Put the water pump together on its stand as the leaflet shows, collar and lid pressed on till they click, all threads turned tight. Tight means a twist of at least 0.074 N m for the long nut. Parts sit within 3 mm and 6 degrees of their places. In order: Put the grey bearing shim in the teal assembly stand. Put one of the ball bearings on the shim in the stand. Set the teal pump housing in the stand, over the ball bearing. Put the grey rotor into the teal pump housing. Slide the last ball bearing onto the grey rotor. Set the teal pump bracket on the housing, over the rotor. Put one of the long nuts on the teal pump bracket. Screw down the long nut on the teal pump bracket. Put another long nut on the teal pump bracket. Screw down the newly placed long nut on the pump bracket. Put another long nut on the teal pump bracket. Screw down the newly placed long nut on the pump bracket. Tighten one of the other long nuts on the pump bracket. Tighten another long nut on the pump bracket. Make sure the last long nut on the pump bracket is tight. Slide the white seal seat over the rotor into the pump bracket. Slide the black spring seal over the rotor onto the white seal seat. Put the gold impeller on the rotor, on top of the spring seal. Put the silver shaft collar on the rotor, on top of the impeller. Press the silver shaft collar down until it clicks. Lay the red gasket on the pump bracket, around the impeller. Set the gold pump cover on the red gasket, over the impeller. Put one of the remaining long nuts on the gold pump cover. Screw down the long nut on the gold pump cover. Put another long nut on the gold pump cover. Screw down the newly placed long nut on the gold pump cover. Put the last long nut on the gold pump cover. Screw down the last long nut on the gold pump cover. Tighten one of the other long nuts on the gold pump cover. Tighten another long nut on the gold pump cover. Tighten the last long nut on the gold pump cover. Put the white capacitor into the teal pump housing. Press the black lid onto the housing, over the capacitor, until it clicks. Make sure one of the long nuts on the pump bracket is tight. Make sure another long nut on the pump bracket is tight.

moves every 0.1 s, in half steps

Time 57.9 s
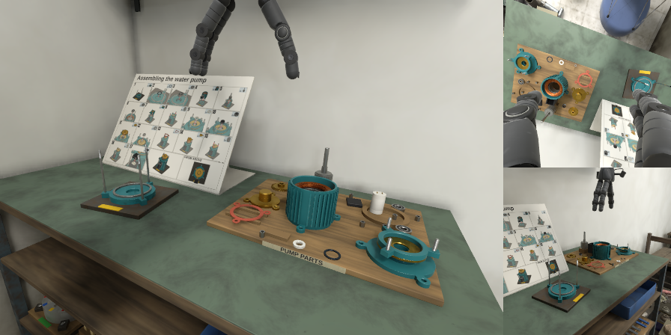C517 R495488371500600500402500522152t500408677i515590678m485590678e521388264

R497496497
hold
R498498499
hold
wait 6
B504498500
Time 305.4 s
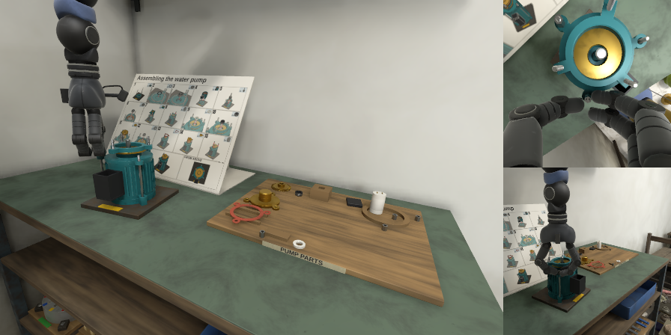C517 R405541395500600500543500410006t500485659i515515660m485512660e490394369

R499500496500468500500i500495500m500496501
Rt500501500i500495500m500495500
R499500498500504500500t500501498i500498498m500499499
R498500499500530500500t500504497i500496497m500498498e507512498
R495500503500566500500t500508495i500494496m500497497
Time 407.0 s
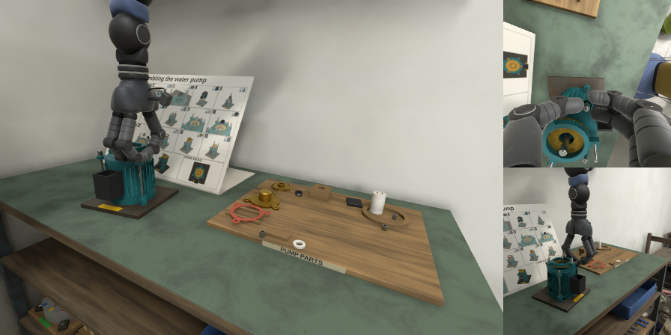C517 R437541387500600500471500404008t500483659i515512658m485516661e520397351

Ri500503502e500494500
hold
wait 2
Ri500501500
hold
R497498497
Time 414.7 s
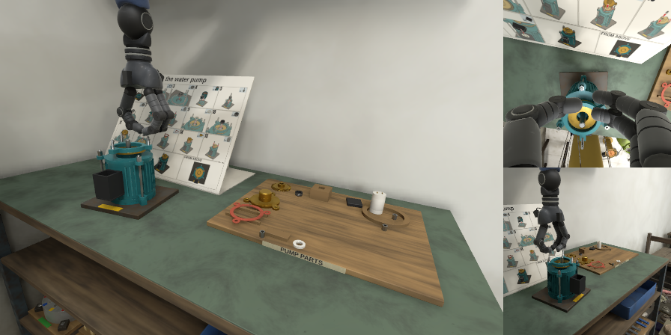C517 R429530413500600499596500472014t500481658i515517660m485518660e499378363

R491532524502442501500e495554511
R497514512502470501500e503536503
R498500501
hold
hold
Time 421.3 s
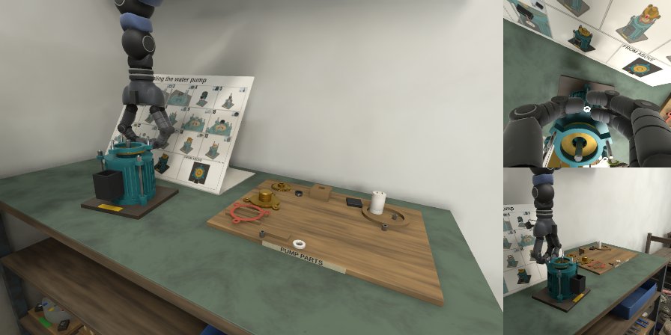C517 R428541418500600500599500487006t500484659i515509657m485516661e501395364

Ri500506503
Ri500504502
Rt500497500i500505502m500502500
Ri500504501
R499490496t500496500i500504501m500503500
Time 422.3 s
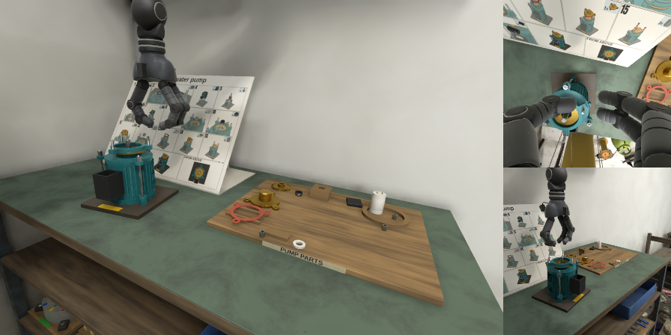C517 R442524408500600501593500463032t500472659i515526660m485527660e515385354

R603494426498556501500
R605520427498556499500
R601540426498554499500
R599544427498554499500
R599542427498554499500e574532411
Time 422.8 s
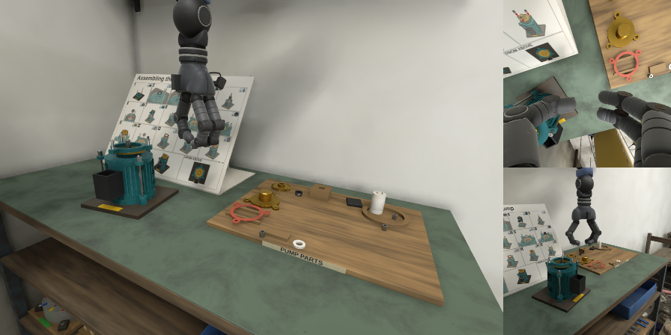C517 R470532389499600500562500422032t500472659i515526660m485527660e540391331

R601544428501554498500e568530410
R601544428501554498500e566536405
R601546428500554500500e563536400
R599550427498552499500e554536401
R598548429501552498500e548530402
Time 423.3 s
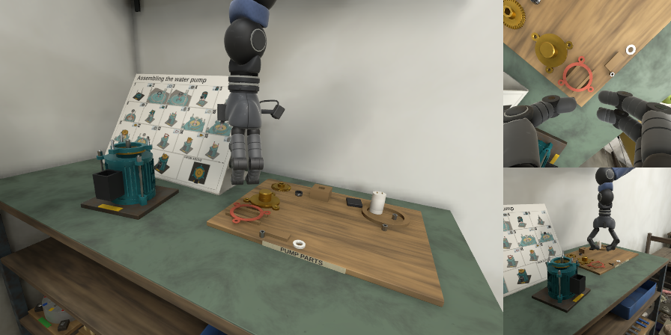C517 R498545369500600499516499401032t500472659i515526660m485527660e557400305

R598552429501552498500e544530400
R598552429500552500500e540532401
R593552432500550500500
R572548448501538498500e523542423
R548546464501526498500e513538450
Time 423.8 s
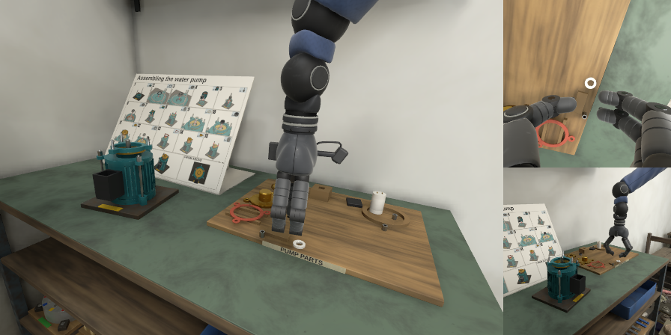C517 R522560353500600500474500404032t500472659i515526660m485527660e567408280

R522530482501514498500e504524478
Re502508492
hold
hold
hold
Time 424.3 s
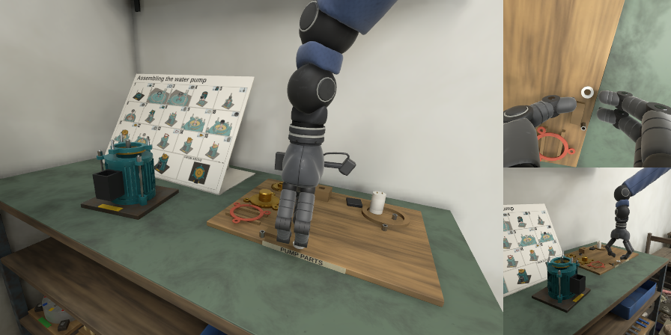C517 R524563352500600500470500405032t500472659i515526660m485527660e567411277

hold
R505514497
R513530498
R509530497
R501518496
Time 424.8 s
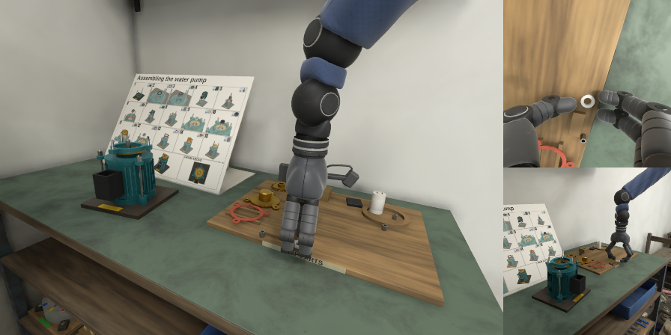C517 R526569351500600500470500405032t500472659i515526660m485527660e567413278

R499508498
hold
hold
Rt500506500i500496500m500495500
Ri500495500
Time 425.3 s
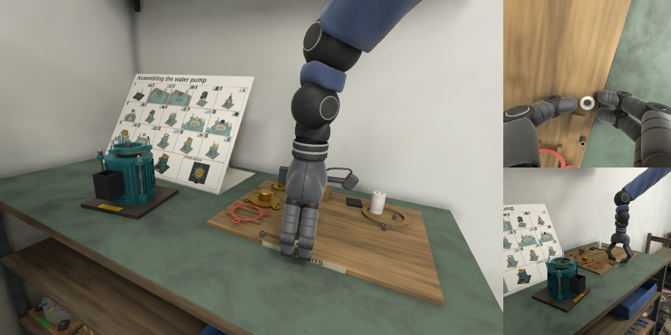C517 R526569351500600500470500405028t500475659i515525660m485526661e567414278

Rt500505500i500495500m500499499
Rt500503500i500495500m500500499
Ri500495500
Rt500502500i500495500
Rt500503500i500495500
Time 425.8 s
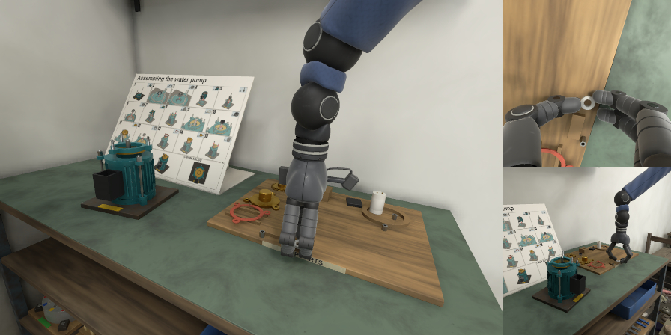C517 R526569351500600500470500405020t500480659i515517660m485527661e567414278

Ri500495500
Rt500503500i500495500
Rt500498500i500499500
Rt500499499i500500499m500497499
Rt500500499i500500499
hold
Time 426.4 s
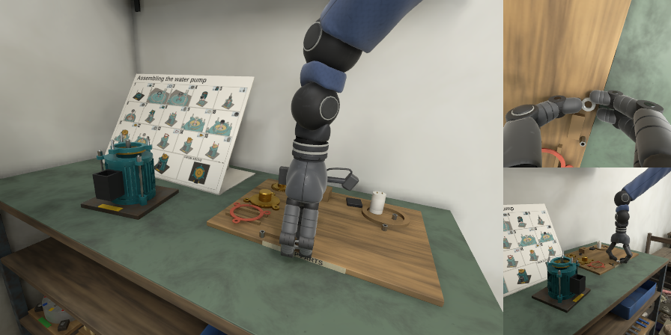C517 R526569351500600500470500405016t500481658i515513659m485526661e567414278

R498492499i500499500m500496499
R498486499t500501500
R498478499t500501500i500499500
R496474499t500502499i500498499m500498499
R496468499t500502501i500498501m500497500
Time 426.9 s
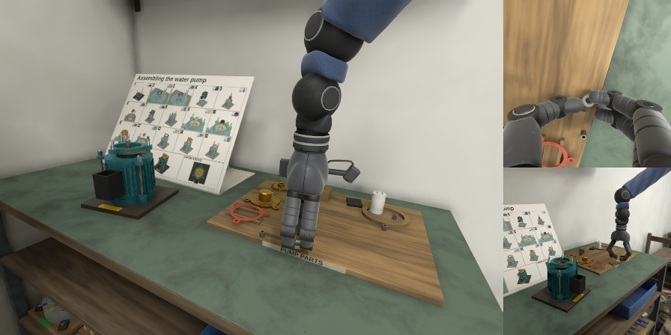C517 R526565351500600500470500405011t500483657i515511659m485522659e567413277

R497468497t500503501i500496501m500496500
R499480498t500503501i500496501m500496501
R498492499t500504500i500496500m500496500
Rt500504500m500495500
Rt500504500m500495500
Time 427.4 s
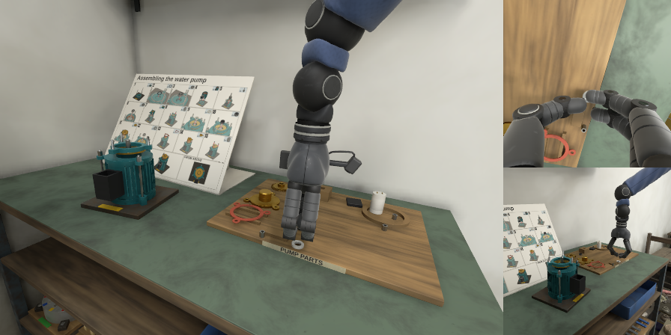C517 R526562351500600500470500405001t500488658i515507660m485516660e568411275

Rt500504500m500495500
R496490499t500490500i500513500m500504500
R492478500t500482502i500520500m500513500
R489484501
R489508501t500491500
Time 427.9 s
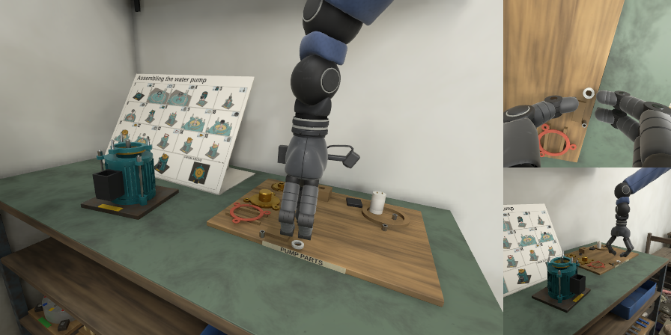C517 R525560352500600500470500405028t500474660i515524660m485525660e568410275

R491520502t500497499
R494512500
hold
hold
hold
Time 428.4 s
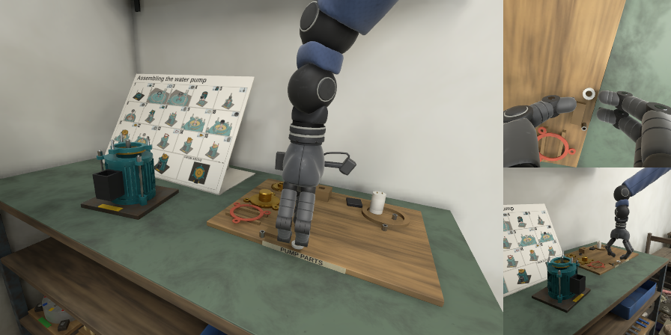C517 R524563352500600500470500405032t500472659i515526660m485527660e567412277

hold
R501516496
R506532495
R506530495
R501518496
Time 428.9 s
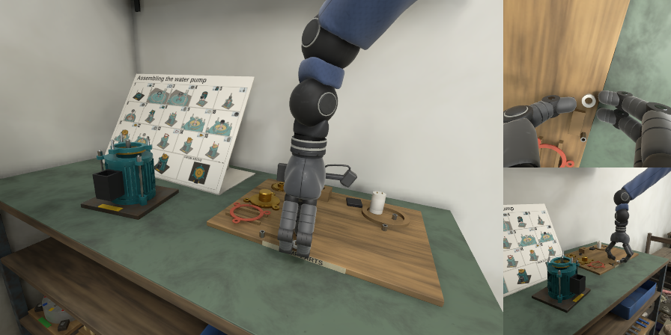C517 R525569352500600500470500405032t500472659i515526660m485527660e567414278

hold
hold
hold
R498498499t500506500i500496500m500496500
Rt500507500i500495500m500495500
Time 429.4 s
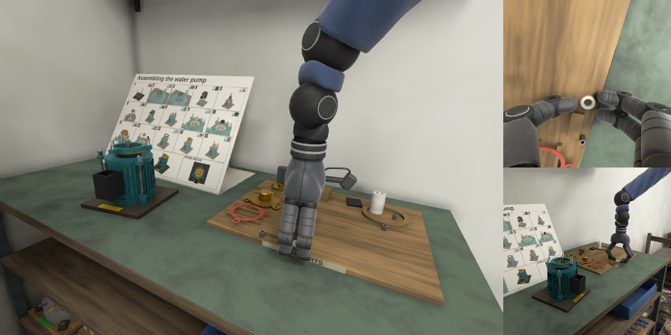C517 R525569351500600500470500405027t500475659i515524660m485525660e567415278

Ri500495500m500495500
Rt500503500i500495500m500495500
Rt500502500i500495500m500495500
Rt500502500i500495500m500495500
Rt500503500i500495500m500495500
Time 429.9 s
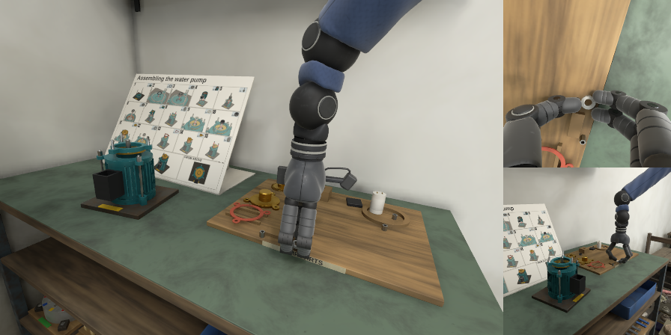C517 R525569351500600500470500405014t500480659i515517660m485517660e567415278

Rt500504500i500495500m500495500
Rt500504500i500495500m500495500
Rt500500499i500499499m500499499
Rt500502498i500498498m500498498
hold
hold
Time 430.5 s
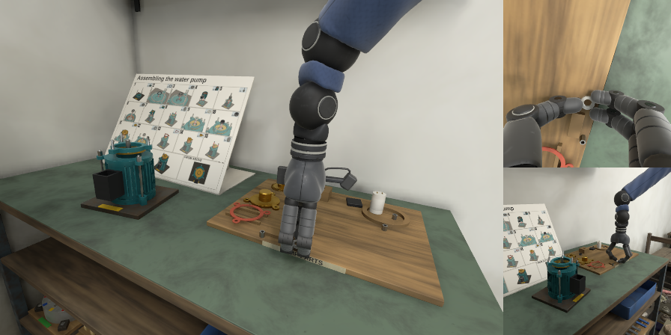C517 R525569351500600500470500405011t500482658i515515660m485515660e567415278

R496492499
R496486499
R499478498
R499474498
R496468499e502488494
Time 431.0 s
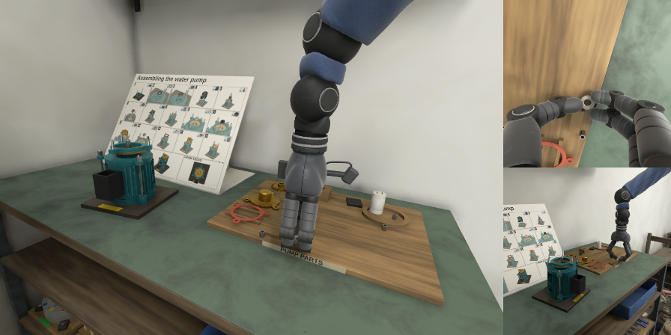C517 R525566351500600500470500405011t500482658i515515660m485515660e567413276

R496468501e504482495
R498478501e501494498
Re501504496
hold
hold
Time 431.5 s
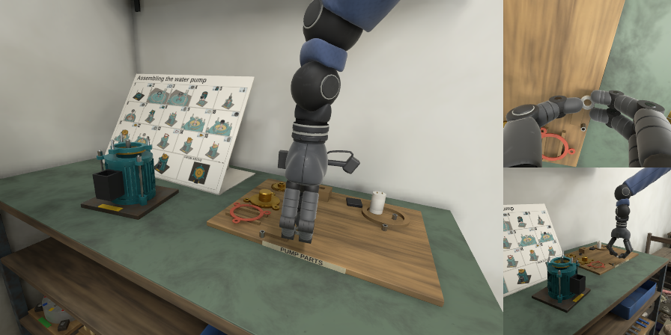C517 R525562351500600500470500405011t500482658i515515660m485515660e568412275

hold
hold
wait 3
R474480511
R445464523
R418450536e485486556
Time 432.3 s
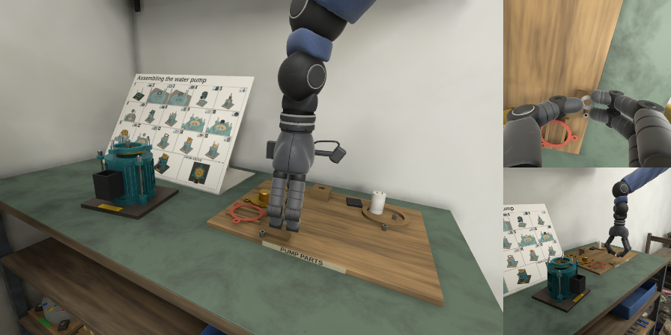C517 R518557355500600500470500405011t500482658i515515660m485515660e567411278

R403444544500498500500e479484571
R394444548e475488578
R392446547e469488585
R392446549e463484591
R393448550e458484592
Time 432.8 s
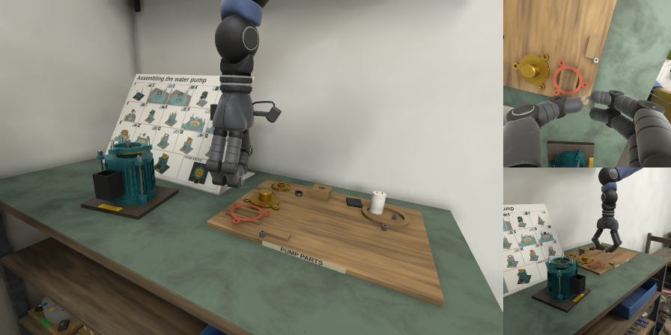C517 R490543368500600501470501404011t500482658i515515660m485515660e559406300

R392450549500498500500e454486591
R390450549e448488591
R389448551e444482592
R389450551e437484592
R392454549498498499500
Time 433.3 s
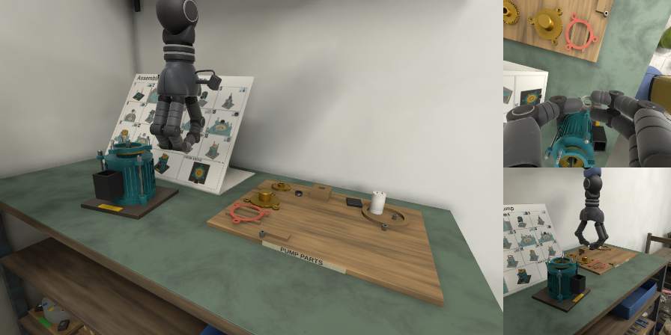C517 R460530382500600500471500404011t500482658i515515660m485515660e544401326

R389454551
R389458551e426484582
R387464550e422486579
R392488549502498501500e420498574
R399512545
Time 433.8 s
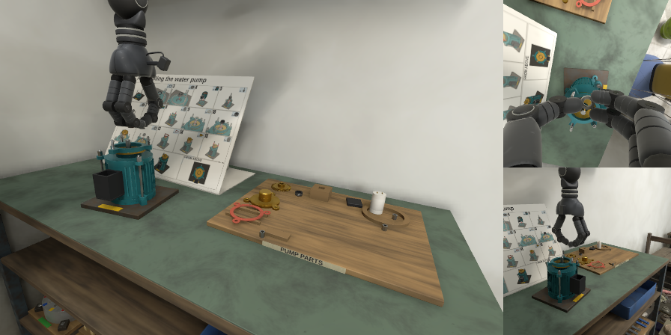C517 R431523396500600500473500404011t500482658i515515660m485515660e522398350

R426528532
R455530518
R481520507
hold
R499498498
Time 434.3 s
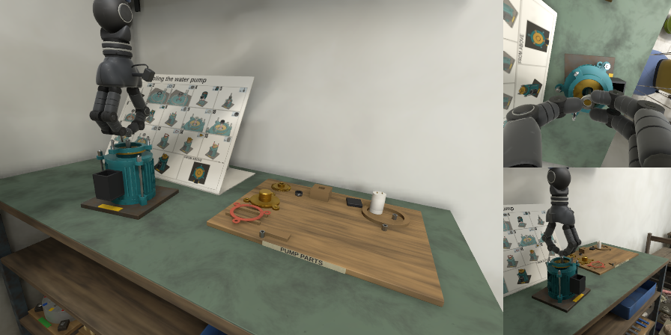C517 R423528401500600500473500404011t500482658i515515660m485515660e512403357

hold
hold
R499506496
R502514494
R502518494
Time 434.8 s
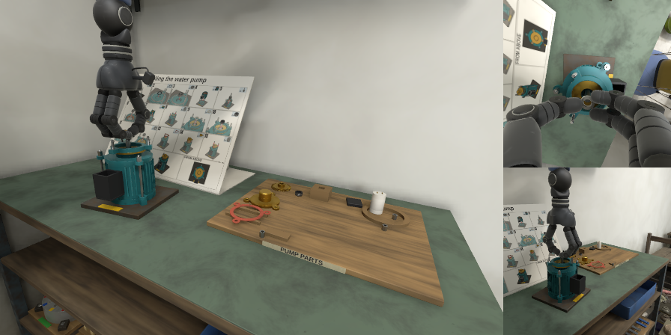C517 R423531400500600500473500404011t500482658i515515660m485515660e512404357

R499514498
R498508499
hold
hold
R497496497
hold
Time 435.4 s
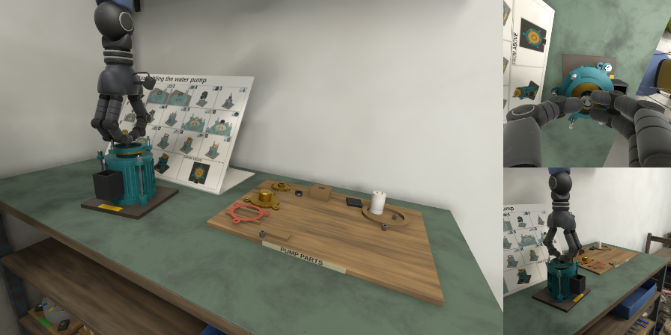C517 R423533400500600500473500404011t500482658i515515660m485515660e512406357

hold
R498502499
R498508499
R497510497
R497508497
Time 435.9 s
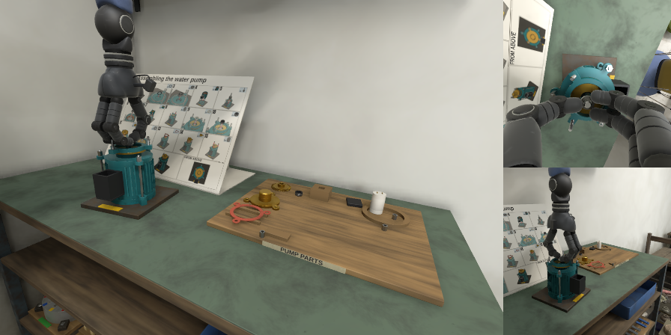C517 R423534400500600500473500404011t500482658i515515660m485515660e512407357

R499504498
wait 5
R497498497
hold
hold
hold
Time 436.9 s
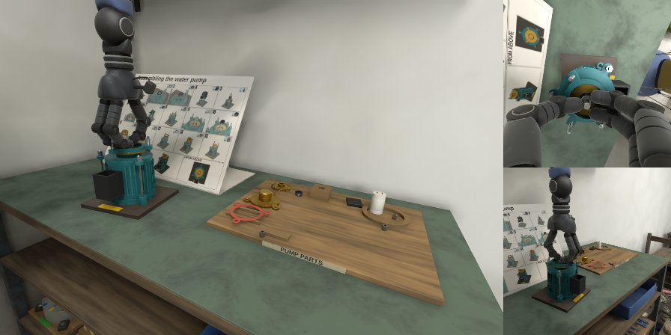C517 R423535400500600500473500404011t500482658i515515660m485515660e512407357

Rt500501500i500499499m500499499
Rt500500499i500499500m500499500
Rt500498500i500502500m500502500
Rt500497500i500503500m500503500
Rt500496500i500505500m500505500
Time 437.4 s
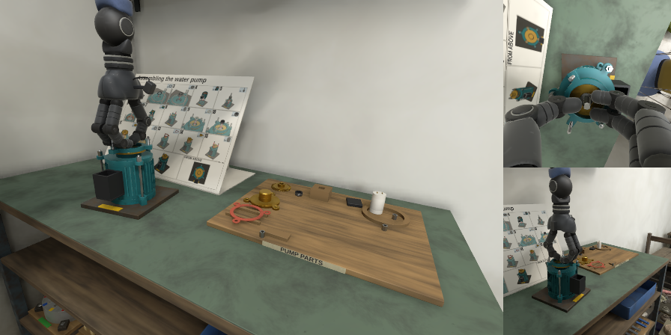C517 R423535400500600501473500404013t500480658i515516660m485516660e512407357

Ri500505500m500505500
Rt500498500i500503500m500504500
Rm500503500
hold
hold
R506482500i500501500
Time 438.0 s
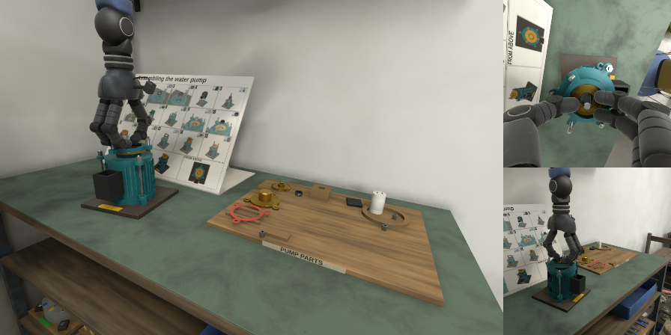C517 R423535400500600500473500404021t500477658i515520660m485521659e512407357

R522450502e520466487
R551432505500504500500t500499500i500503500m500503500e545450469
R587434509500506500500m500503501
R611456512498508499500m500501500
R621486515498510499500
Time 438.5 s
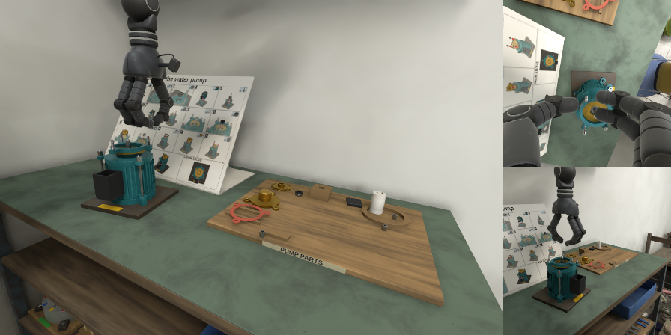C517 R441522402500600501469501405025t500476658i515523660m485524660e525397347

R622510517500510500500m500499500e564500440
R622522517500510500500
R620524517500510500500
R619528512501510498500
R619530512501508498500e538514455
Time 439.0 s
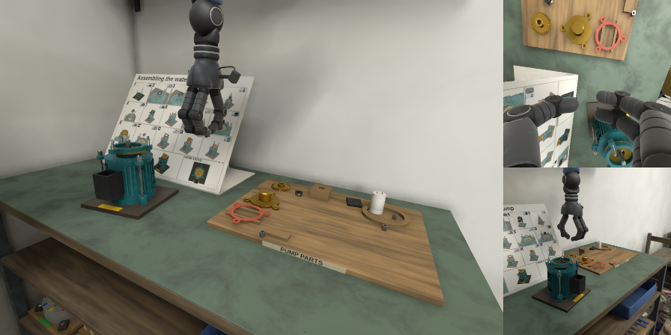C517 R475528407499600500460499408025t500475658i515523660m485523660e540400332

R617536514501508498500e530518463
R614544515502510499500e526522468
R611554514502510499500
R607562513501508498500
R605564512501508498500
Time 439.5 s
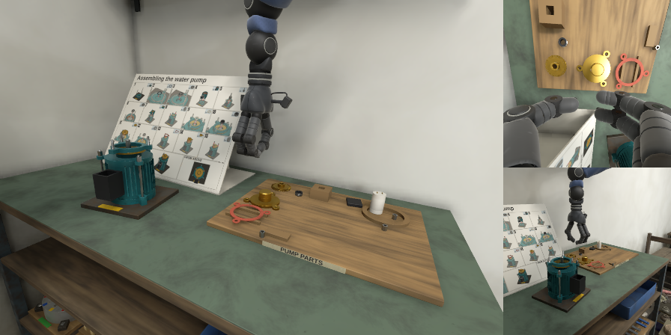C517 R507542411499600499453499412025t500475658i515523660m485523660e546405324

R605566512502508499500
R603568512502508499500
R587564509502508499500e493536504
R562556508503506497500e488534511
R534540504
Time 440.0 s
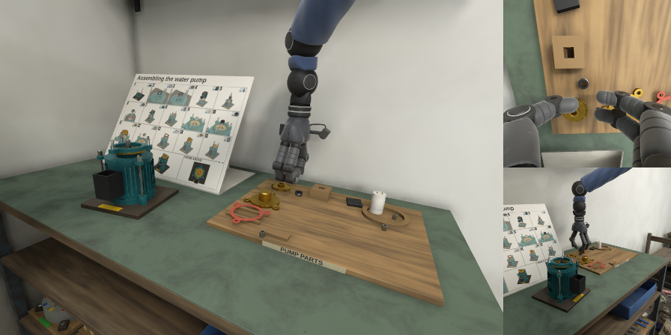C517 R532560414499600499447499415025t500475658i515523660m485523660e546415323

R510518501
hold
hold
hold
hold
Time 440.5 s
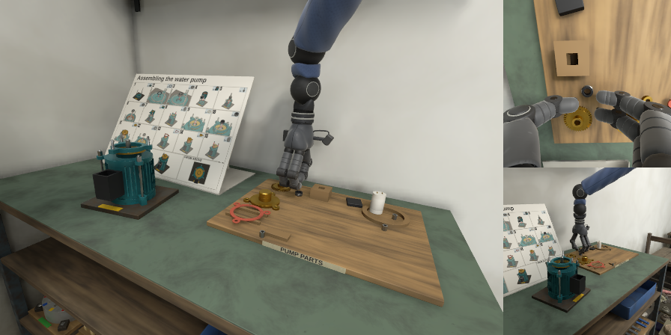C517 R534563414500600500446500416025t500475658i515523660m485523660e546416323

hold
hold
R496496499
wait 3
R507512496
R517528492
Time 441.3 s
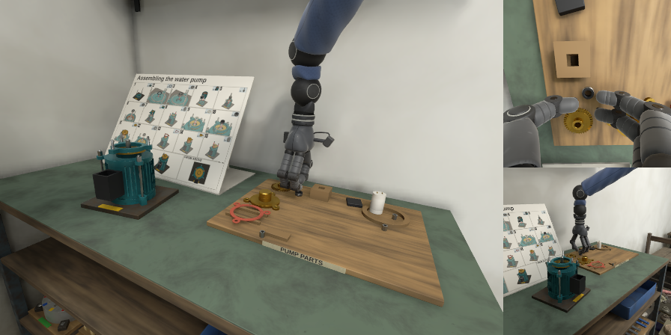C517 R535565414500600500446500416025t500475658i515523660m485523660e545417323

R513530491
R504520495
R497508497
hold
hold
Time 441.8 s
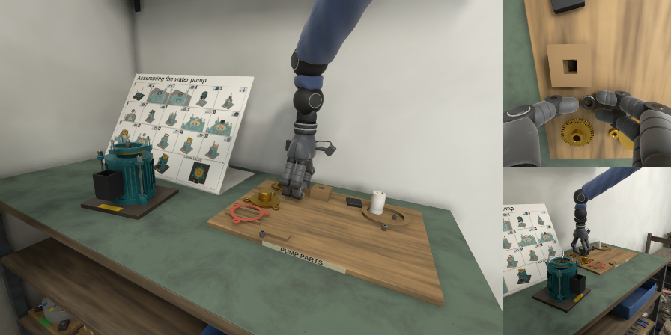C517 R536569413500600500446500416025t500475658i515523660m485523660e545420323

Rt500504500i500496500m500496500
Rt500505500i500495500m500495500
Rm500495500
Rt500503500i500495500m500495500
Rt500503500i500495500m500495500
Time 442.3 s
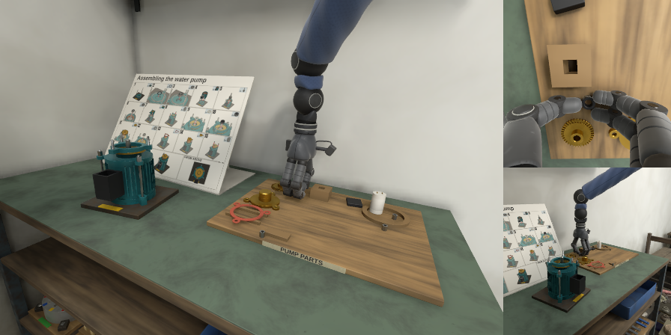C517 R536569413500600500446500416013t500481658i515517660m485516660e545420323

Rt500503500i500495500m500495500
Rt500504500i500495500m500495500
Rt500500499i500500499m500500499
Rt500501499i500499499m500499499
Rt500503498i500498498m500498498
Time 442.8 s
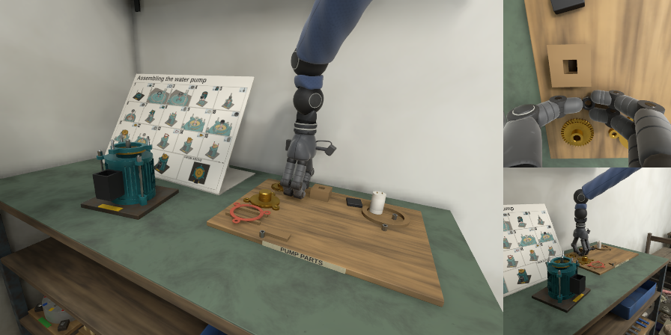C517 R536569413500600500446500416010t500482659i515515660m485514660e545420323

R498496499
R498492499i500497499m500497499
R498486499
R497478497t500503499
R497472497i500497499m500497499
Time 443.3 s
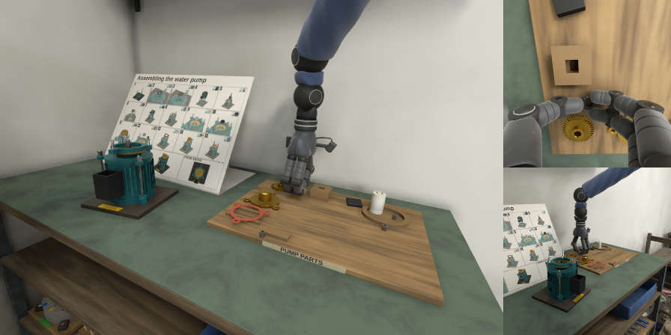C517 R536566413500600500446500416008t500483658i515514660m485514660e546419323

R499468498
R499468498
R498478499
hold
hold
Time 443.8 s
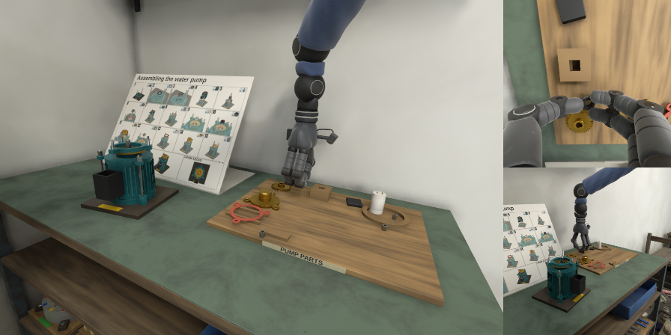C517 R536561413500600500446500416008t500483658i515514660m485513660e547416321

hold
hold
hold
R499496496
hold
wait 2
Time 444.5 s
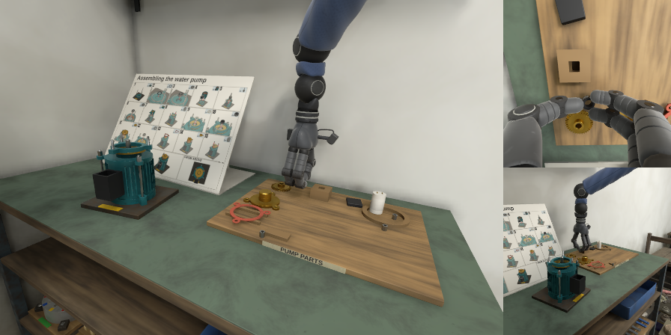C517 R537562413500600500446500416008t500483658i515514660m485513660e547416321

R470478495
R442458491500496500500
R416442488500494500500e500472506
R398436486500492500500e497470512
R387432487498492499500e489470516
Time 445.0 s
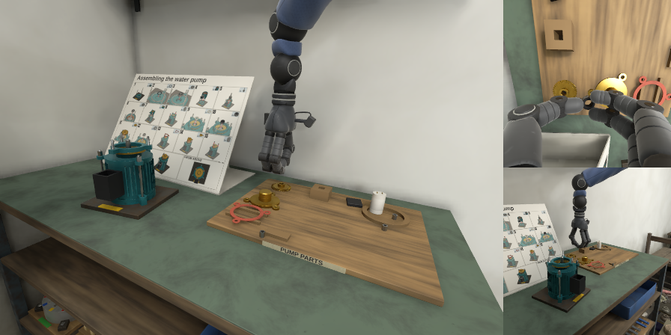C517 R517549411501600501450501413008t500483658i515514660m485513660e548410321

R383434488498492501500e486472521
R381438488498492501500e482476524
R384442484498490501500e481482530
R383438486499490502500e478476533
R377446485498490501500e469482541
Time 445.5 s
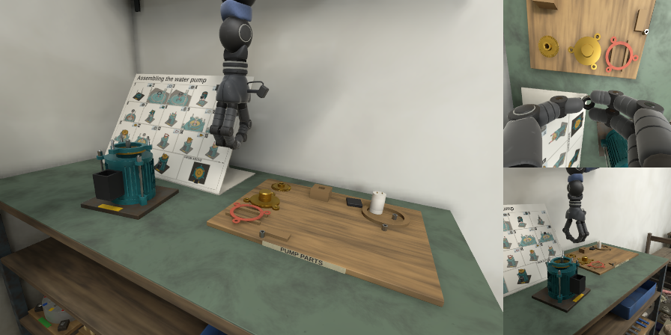C517 R486533407500600501458501409008t500483658i515514660m485513660e544402327

R375454484498492501500
R373458485498492499500
R375454486500490500500
R375458486499490502500e446482555
R374466483498490501500e441482560
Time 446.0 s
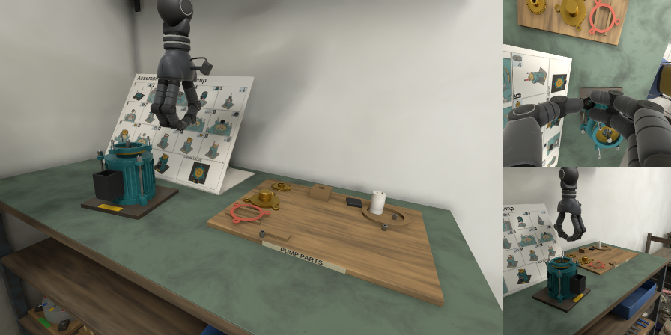C517 R452522404500600501466501406008t500483658i515514660m485513660e532398340

R371476485498490499500e433496564
R377500485500490500500e430512561
R387520485499492502500
R419534486499494502500
R450534493
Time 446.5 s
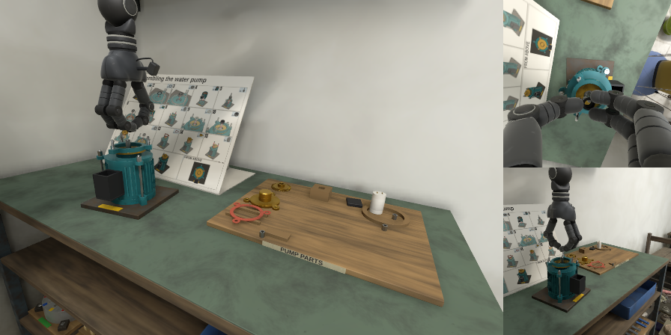C517 R425526401500600500473500404008t500483658i515514660m485513660e515400356

R478520496
R493506496
hold
hold
hold
hold
